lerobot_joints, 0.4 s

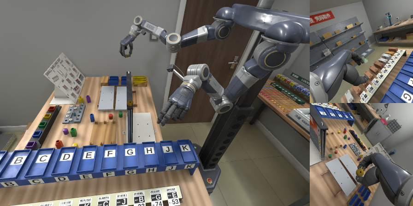R joints 3 73 60 49 -24 -87 -68, 656 -367 1196, -3 0 -100, 90 43 -2, 20, tips 15 28 124, 24 63 125, 6 63 125, -10 41 57, -20 38 57. L joints -26 21 32 111 -47 -71 44, 529 349 1233, 44 25 -86, -42 -79 -44, 44, tips 15 -17 125, 23 -76 125, 7 -76 125, -10 -40 66, -21 -39 60. Torso joints 821. Base. Camera 657 729 1610, -18 -77 -61, -98 15 10
{"right_j1.pos": 3.4, "right_j2.pos": 73.4, "right_j3.pos": 60.3, "right_j4.pos": 48.7, "right_j5.pos": -24.0, "right_j6.pos": -87.2, "right_j7.pos": -67.9, "right_grip.pos": 21, "right_thumb_x.pos": 15.3, "right_thumb_y.pos": 28.4, "right_thumb_z.pos": 124.3, "right_index_x.pos": 24.0, "right_index_y.pos": 62.9, "right_index_z.pos": 124.9, "right_middle_x.pos": 5.7, "right_middle_y.pos": 63.3, "right_middle_z.pos": 124.8, "right_ring_x.pos": -9.6, "right_ring_y.pos": 41.1, "right_ring_z.pos": 57.3, "right_little_x.pos": -20.2, "right_little_y.pos": 37.7, "right_little_z.pos": 56.7, "left_j1.pos": -25.5, "left_j2.pos": 21.5, "left_j3.pos": 32.0, "left_j4.pos": 111.3, "left_j5.pos": -46.9, "left_j6.pos": -71.3, "left_j7.pos": 43.6, "left_grip.pos": 45, "left_thumb_x.pos": 15.0, "left_thumb_y.pos": -17.3, "left_thumb_z.pos": 124.5, "left_index_x.pos": 23.3, "left_index_y.pos": -75.7, "left_index_z.pos": 124.9, "left_middle_x.pos": 6.8, "left_middle_y.pos": -76.0, "left_middle_z.pos": 124.8, "left_ring_x.pos": -9.6, "left_ring_y.pos": -40.3, "left_ring_z.pos": 66.2, "left_little_x.pos": -21.3, "left_little_y.pos": -39.3, "left_little_z.pos": 59.7, "t1.pos": 820.7, "forward.pos": 0.0, "left.pos": 0.0, "turn_left.pos": 0.0}

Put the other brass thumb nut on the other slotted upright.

{"right_j1.pos": 1.3, "right_j2.pos": 76.5, "right_j3.pos": 59.6, "right_j4.pos": 44.6, "right_j5.pos": -22.3, "right_j6.pos": -93.1, "right_j7.pos": -76.1, "right_grip.pos": 5, "right_thumb_x.pos": 16.4, "right_thumb_y.pos": 44.4, "right_thumb_z.pos": 120.0, "right_index_x.pos": 22.7, "right_index_y.pos": 55.2, "right_index_z.pos": 122.4, "right_middle_x.pos": 5.5, "right_middle_y.pos": 55.8, "right_middle_z.pos": 121.9, "right_ring_x.pos": -9.7, "right_ring_y.pos": 41.2, "right_ring_z.pos": 56.8, "right_little_x.pos": -19.6, "right_little_y.pos": 37.7, "right_little_z.pos": 57.1, "left_j1.pos": -25.7, "left_j2.pos": 39.2, "left_j3.pos": 31.2, "left_j4.pos": 97.2, "left_j5.pos": -58.3, "left_j6.pos": -86.2, "left_j7.pos": 48.2, "left_grip.pos": 46, "left_thumb_x.pos": 15.2, "left_thumb_y.pos": -17.2, "left_thumb_z.pos": 123.7, "left_index_x.pos": 23.3, "left_index_y.pos": -75.8, "left_index_z.pos": 124.9, "left_middle_x.pos": 6.8, "left_middle_y.pos": -76.2, "left_middle_z.pos": 124.9, "left_ring_x.pos": -9.7, "left_ring_y.pos": -40.4, "left_ring_z.pos": 66.3, "left_little_x.pos": -21.0, "left_little_y.pos": -39.5, "left_little_z.pos": 59.9, "t1.pos": 820.4, "forward.pos": 0.0, "left.pos": 0.0, "turn_left.pos": 0.0}
